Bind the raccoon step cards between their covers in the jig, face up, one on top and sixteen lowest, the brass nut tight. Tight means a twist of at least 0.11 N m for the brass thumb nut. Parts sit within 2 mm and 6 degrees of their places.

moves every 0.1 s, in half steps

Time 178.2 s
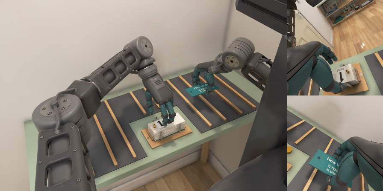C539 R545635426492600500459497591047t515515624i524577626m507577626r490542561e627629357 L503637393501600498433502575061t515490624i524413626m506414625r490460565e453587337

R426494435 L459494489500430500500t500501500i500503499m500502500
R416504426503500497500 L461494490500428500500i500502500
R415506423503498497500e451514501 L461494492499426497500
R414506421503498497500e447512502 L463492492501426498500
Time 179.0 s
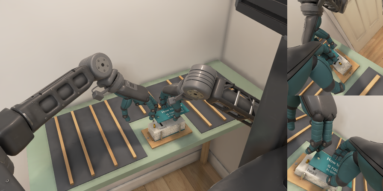C539 R513638397495600503459495591047t515515624i524577626m507577626r490542561e606635357 L488634390502600501402502482060t515491624i524415625m506415625r490460566e420586312

R472522475 L463494492500428500500
R490518491 L463494491500428500500
L463492492501428498500
L463494492501426498500e469472446
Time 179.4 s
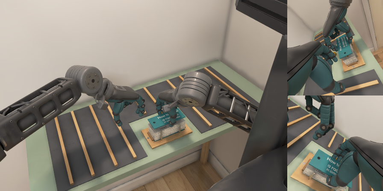C539 R511641395495600503459495591047t515515624i524577626m507577626r490542561e604636355 L480633388502600502423503436060t515491624i524415625m506415625r490460566e411583300

L463494492500426500500
R500498500 L465492491500428500500
L465492491500428500500
L464492493500426500500
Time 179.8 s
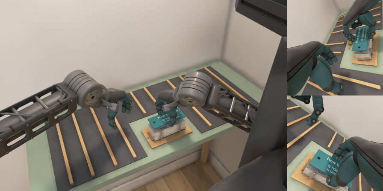C539 R511641395495600503459495591047t515515624i524577626m507577626r490542561e603636356 L473631386501600502464503407060t515491624i524415625m506415625r490460566e407579292

L462494494500426500500
L462494494500426500500
L463494492500428500500e504494508
L461492492500430500500e502492507
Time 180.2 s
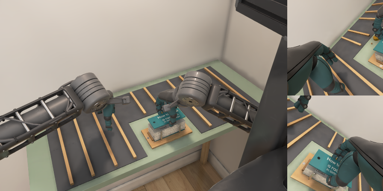C539 R511641395495600503459495591047t515515624i524577626m507577626r490542561e603636356 L466630385500600503509503400060t515491624i524415625m506415625r490460566e406578291

L459492491500438500500e505494510
L459494491499454502500
L463494492499472502500
L476496497
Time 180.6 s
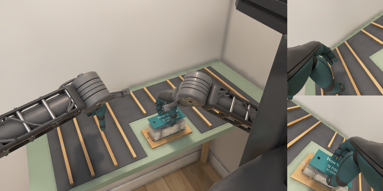C539 R511641395495600503459495591047t515515624i524577626m507577626r490542561e604636355 L457629383499600503542503409060t515491624i524415625m506415625r490460566e406577291

hold
hold
L500500500
hold
R500504500
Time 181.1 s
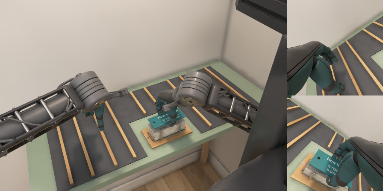C539 R511641395495600503459495591047t515515624i524577626m507577626r490542561e604636355 L456629383499600503542503409060t515491624i524415625m506415625r490460566e406577290

R500508500501498498500
R500512500
R500510500
R500508500
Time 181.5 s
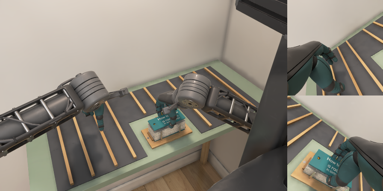C539 R511643395496600503458495591047t515515624i524577626m507577626r490542561e604636355 L456629383499600503542503409060t515491624i524415625m506415625r490460566e406577290

hold
hold
hold
R500508500
R500518500499502502500
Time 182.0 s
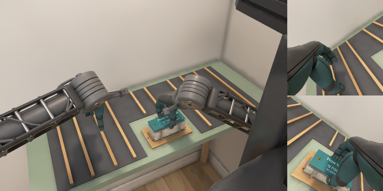C539 R511644395496600503458495591047t515515624i524577626m507577626r490542561e604637355 L456629383499600503542503409060t515491624i524415625m506415625r490460566e406577290

R500516500
hold
R500502500
hold
Rt500503500
Rt500501500i500499500m500499500
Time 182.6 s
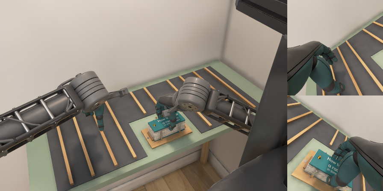C539 R511645395495600503459495591046t515515624i524577626m507577625r490542561e605637354 L456629383499600503542503409060t515491624i524415625m506415625r490460566e406577290

Rt500499500i500501500m500501500
Rt500497500i500504500m500504500
Rt500495500i500506500m500506500
Rt500493500i500508500m500507500r500499502
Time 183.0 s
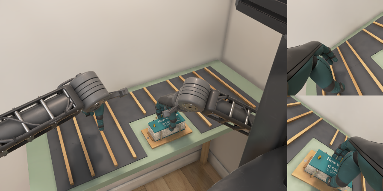C539 R511646395495600503459495591051t515513624i524579626m507580626r490542561e605637354 L456629383499600503542503409060t515491624i524415625m506415625r490460566e406577290

Rt500496501i500505500r500499504
Rr500499504
R500498500r500500503
R500484500
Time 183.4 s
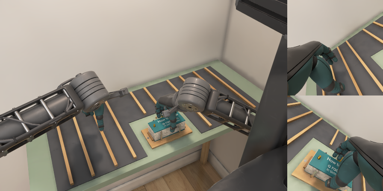C539 R511646395495600503459495591062t515508625i524585626m507585626r490540565e605637354 L456629383499600503542503409060t515491624i524415625m506415625r490460566e406577290

R500468500501500498500r500500501
R497460501499500496500
R497464501498500493500
R498478499
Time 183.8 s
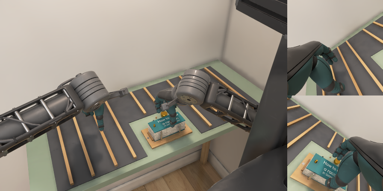C539 R511639395498600503459497591062t515508625i524585626m507585626r490540566e602635357 L456629383499600503542503409060t515491624i524415625m506415625r490460566e406577290

R500492500501500498500
hold
hold
R499500510500492500500t500504500i500496500m500494500
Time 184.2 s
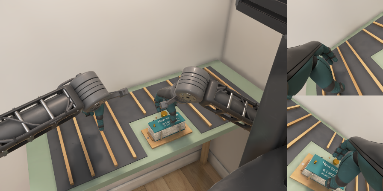C539 R511638395499600503459497591062t515508625i524585626m507585626r490540566e601634357 L456629383499600503542503409060t515491624i524415625m506415625r490460566e406577290

R500500521500480500500t500510500i500489500m500488500
R501502530500462500500i500489500m500488500
R501502530500446500500t500510500i500495500m500494500
R501500532499436502500t500503500i500495500m500497500
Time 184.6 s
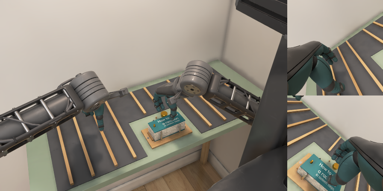C539 R511638400499600503438497578041t515518625i524575626m507573626r490540566e605632359 L456629383499600503542503409060t515491624i524415625m506415625r490460566e406577290

R501500532499432502500t500503500
R500500534499430502500t500503499i500495499m500497499r500500499
R500502534499428502500t500502500i500499500m500499500r500500501
R500502534499430502500t500501500r500500501
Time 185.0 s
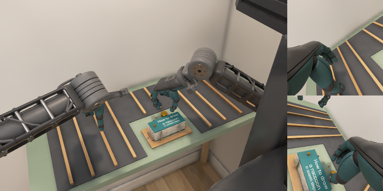C539 R511638406497600501408497539034t515522624i524571625m507571625r490540566e609627363 L456629383499600503542503409060t515491624i524415625m506415625r490460566e406577290

R501506532499430502500i500501500r500500501
R499508529499430502500
R499512529499430502500
R500520525500432500500
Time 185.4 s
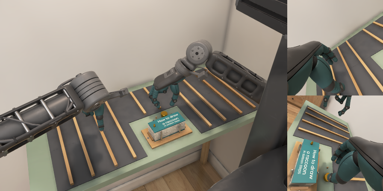C539 R510640412496600499400496491034t515522625i524571625m507572626r490540567e604621368 L456629383499600503542503409060t515491624i524415625m506415625r490460566e406577290

R500528521500438500500
R500534515500458500500
R500538508
R501526503503496499500
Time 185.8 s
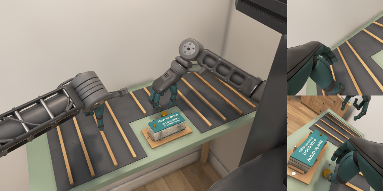C539 R510646416497600498408496461034t515522625i524571625m507572626r490540567e597617370 L456629383499600503542503409060t515491624i524415625m506415625r490460566e406577290

R502512501
R499500502500500500500
hold
R500500500
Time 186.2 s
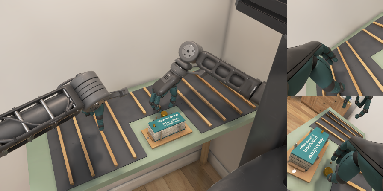C539 R510648416497600498408496461034t515522625i524571625m507572626r490540567e596618370 L456629383499600503542503409060t515491624i524415625m506415625r490460566e406577290

R501502498
R500512500
R499524504
R499530502
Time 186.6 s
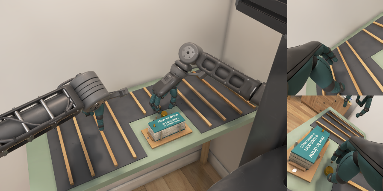C539 R510650416497600498408496461034t515522625i524571625m507572626r490540567e596618369 L456629383499600503542503409060t515491624i524415625m506415625r490460566e406577290

R500530500503500499500
R500524500
R500520500
hold
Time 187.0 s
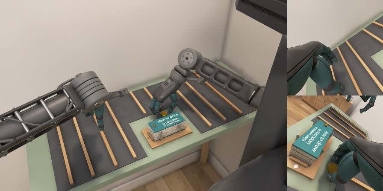C539 R510655416497600499408497461034t515522625i524571625m507572626r490540567e596620368 L456629383499600503542503409060t515491624i524415625m506415625r490460566e406577290

hold
R500500500
hold
Rt500506500i500495500m500494500
hold
Rt500506500i500495500m500494500
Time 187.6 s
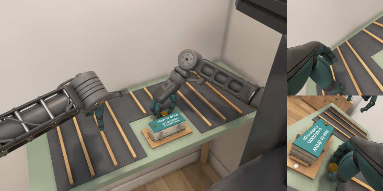C539 R510656416497600499408497461029t515524625i524569625m507569626r490540567e596620368 L456629383499600503542503409060t515491624i524415625m506415625r490460566e406577290

Rt500506500i500495500m500494500
Rt500505500i500495500m500494500
Rt500501499i500495500m500499499
Rt500505498i499499499m499497498r500500499
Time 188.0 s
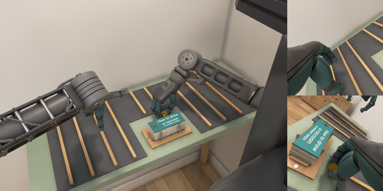C539 R510656416497600499408497461021t515528625i524564626m507564626r490540567e596620368 L456629383499600503542503409060t515491624i524415625m506415625r490460566e406577290

Rt501510497i499498499m499495498r500500498
Rt501512497i499497499r500500497
Rt500509498i500497499r500500497
R498498499r500500497
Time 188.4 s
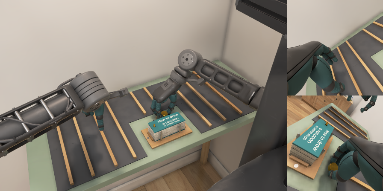C539 R510656416497600499408497461019t515529624i524564625m506564626r490540564e596620368 L456629383499600503542503409060t515491624i524415625m506415625r490460566e406577290

R498484499r500500497
R498466499r500500497
R500444500
R499432497500498500500r500501497
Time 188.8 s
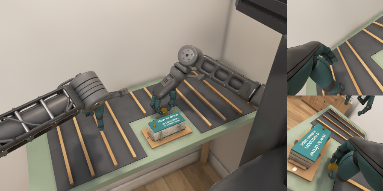C539 R510650416497600499408497461019t515529624i524564625m506564626r490540560e596618369 L456629383499600503542503409060t515491624i524415625m506415625r490460566e406577290

R495436488500486500500
R490450478498474499500
R488468473498466499500
R489478474500462500500
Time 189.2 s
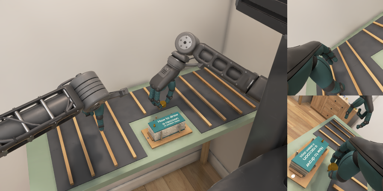C539 R509640413498600499413497451019t515529624i524564625m506564626r490541558e593614372 L456629383499600503542503409060t515491624i524415625m506415625r490460566e406577290

R490488472500460500500
R490492472500460500500e478472510
R490496472501460498500e485462514
R490496472501460498500e486456517
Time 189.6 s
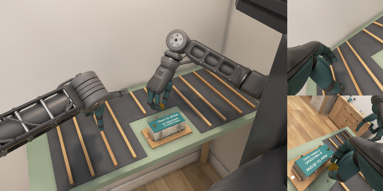C539 R507637406498600499433498426019t515529624i524564625m506564626r490541558e588608374 L456629383499600503542503409060t515491624i524415625m506415625r490460566e406577290

R490498472500458500500e481460513
R490498472500458500500e480460510
R490498472500460500500e479460508
R490500472500460500500e477462505
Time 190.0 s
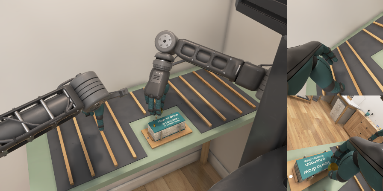C539 R505637401499600499454499411019t515529624i524564625m506564626r490541558e585600376 L456629383499600503542503409060t515491624i524415625m506415625r490460566e406577290

R489500469500460500500e474468502
R489500469502460501500e472472502
R489498469502460501500e471476499
R489500469500464500500e471478497
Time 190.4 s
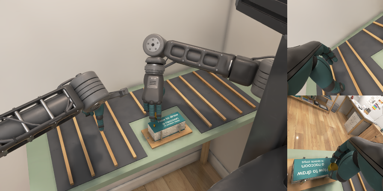C539 R502637394499600500485500401019t515529624i524564625m506564626r490541558e579594376 L456629383499600503542503409060t515491624i524415625m506415625r490460566e406577290

R489506469501474498500e482484497
R490510472501486498500e492492498
R493508481
hold
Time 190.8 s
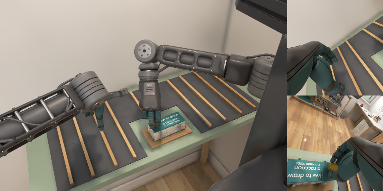C539 R501639389500600500497500400019t515529624i524564625m506564626r490541558e577592376 L456629383499600503542503409060t515491624i524415625m506415625r490460566e406577290

hold
hold
R499506502
R499512504
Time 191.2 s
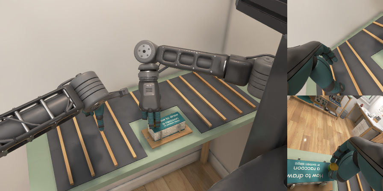C539 R500639389500600500497500400019t515529624i524564625m506564626r490541558e576593376 L456629383499600503542503409060t515491624i524415625m506415625r490460566e406577290

R499514504
R499512502
hold
R500502500502500501500
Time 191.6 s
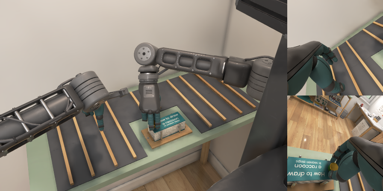C539 R500641389500600500497500400019t515529624i524564625m506564626r490541558e576593375 L456629383499600503542503409060t515491624i524415625m506415625r490460566e406577290

hold
Rt499508498i499497499m501495498r500501499
R500502500500506500500t499509498i499496499
R500502500500532500500t499510498m500494498
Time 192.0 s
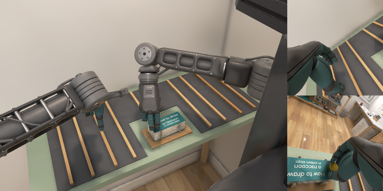C539 R500641389500600500494500400019t515529624i524563625m507564625r490542557e577594376 L456629383499600503542503409060t515491624i524415625m506415625r490460566e406577290

R500502500499562502500r500501499
R502502501499580502500t501512497i499496499e586520514
R500502500500582500500t501513497i499495499m500493497
R499502502500582500500t502513497
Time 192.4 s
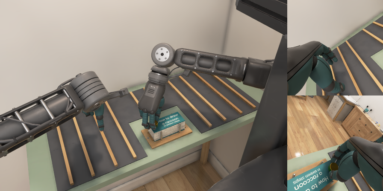C539 R500641389500600501444501417019t514529625i524563625m507564625r490543556e591597378 L456629383499600503542503409060t515491624i524415625m506415625r490460566e406577290

R499500502499584502500
R499500502499584502500
R500500500499582502500e570494499
R500502500500582500500
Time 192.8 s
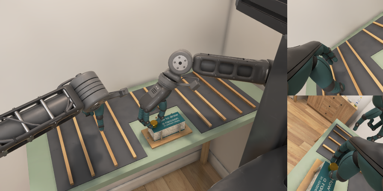C539 R500641389499600501407500462019t514529625i524563625m507564625r490543556e606599378 L456629383499600503542503409060t515491624i524415625m506415625r490460566e406577290

R500500500500582500500
R500500500499582502500
R500500500499582502500
R500500500499582502500
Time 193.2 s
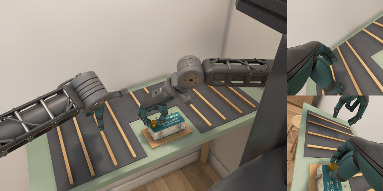C539 R500641389499600501402499519019t514529625i524563625m507564625r490543556e614596377 L456629383499600503542503409060t515491624i524415625m506415625r490460566e406577290

R499502502498584499500
R499502502498584499500
R499500502500584500500
R499500502502582501500e453512502
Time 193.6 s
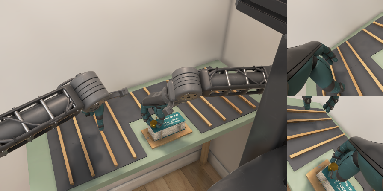C539 R500641390499600501429499570019t514529625i524563625m507564625r490543556e611598377 L456629383499600503542503409060t515491624i524415625m506415625r490460566e406577290

R499502502501582498500
R499502502501584498500
R499502502500584500500e427508498
R499500502500582500500
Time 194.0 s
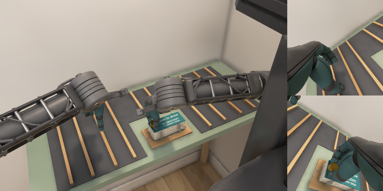C539 R500641390499600501479499598019t514529625i524563625m507563625r490543556e598600377 L456629383499600503542503409060t515491624i524415625m506415625r490460566e406577290

R499500502501576498500
R500502500501550498500
hold
R502500501500504500500t503513496
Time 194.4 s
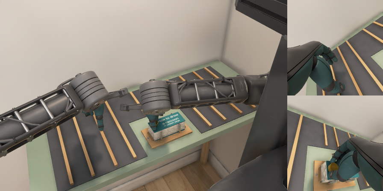C539 R500641390499600501508499600019t514529625i524563625m507564625r490543556e588602376 L456629383499600503542503409060t515491624i524415625m506415625r490460566e406577290

Rt503510497i499497499m499495498
Rt503511497
Rt501507498i499498499m500497499
R500500500500498500500t500503500i500499500m501499500
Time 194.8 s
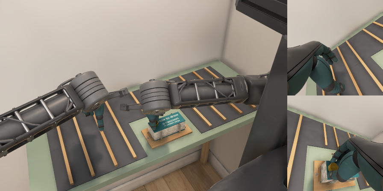C539 R500641390499600501509499600020t515528625i523563625m506564625r490543556e588602376 L456629383499600503542503409060t515491624i524415625m506415625r490460566e406577290

R500500500500490500500t499499500i500501500m501501500
R500502500500456500500t499497500i500503500m500503500
R499502502500420500500t500495500i500505500m500505500e572482512
R502500501500398500500t500495499i500505500m500506499r500498504
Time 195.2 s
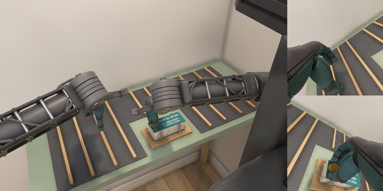C539 R500641390500600501472499596028t515524625i524567625m507568625r490543556e596601377 L456629383499600503542503409060t515491624i524415625m506415625r490460566e406577290

R502498501500392500500t500497500m500503500r500497506
R501500498499390502500t500500499r500497507e580480500
R500498500499392502500t500501500r500499505
R499498502499400502500r500500504e544470501
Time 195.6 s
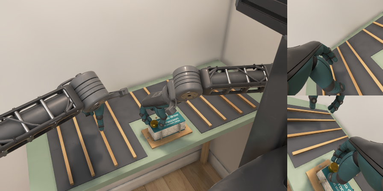C539 R500641390500600501414500551031t515523624i523569625m507570625r490540564e611597378 L456629383499600503542503409060t515491624i524415625m506415625r490460566e406577290

R499498502499408502500 L500500500
R499498502499412502500
R499498502497414501500
R497498501497412501500
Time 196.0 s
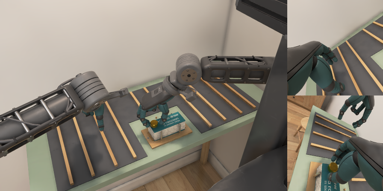C539 R500641390500600501400500491031t515524624i523569625m507570625r490540566e613594378 L456629383499600503542503409060t515491624i524415625m506415625r490460566e406577290

R498500499500408500500
R499500497500404500500
R501500498500398500500
R500500500500394500500e403492501
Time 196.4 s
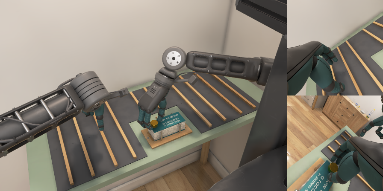C539 R500641390499600500429500430031t515524624i523569625m507570625r490540566e601597378 L456629383499600503542503409060t515491624i524415625m506415625r490460566e406577290

R498500499500392500500
R500500500500390500500e383470491
R501500498503390499500
R502498501503390499500
